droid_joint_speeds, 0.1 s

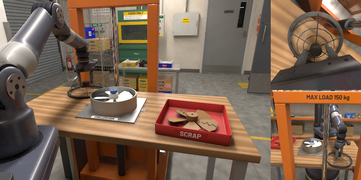R joints 16 65 44 0 71 138, 663 -174 61, 0 -1 -100, 44 -90 1, 62. Torso joints 545. Base. Camera -437 -262 373, 93 -18 -33, -20 -98 -2

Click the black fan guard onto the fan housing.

[0.00, 0.02, -0.03, 0.00, 0.02, 0.00, 0.80, 0.000, 0.000, 0.000, 0.00]
